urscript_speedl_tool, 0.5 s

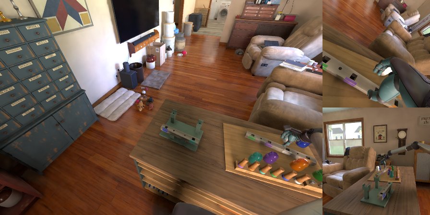R 774 699 431, 0 100 0, 54 0 84, 49, tips 15 15 124, 24 79 125, 6 79 125, -10 40 66, -21 39 60. Base. Camera 797, 0 69 73, 100 0 0

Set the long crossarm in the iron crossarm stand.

speedl(in_tool([0.001, 0.001, 0.095, 0.00, 0.00, 0.00]), a=5)
rq_move(156)
set_thumb([0.002, 0.021, -0.002])
set_index([-0.001, -0.011, -0.001])
set_middle([0.000, -0.010, -0.001])
set_ring([0.000, 0.000, -0.002])
set_little([0.000, 0.001, -0.002])
set_base([0.000, 0.000, 0.000])
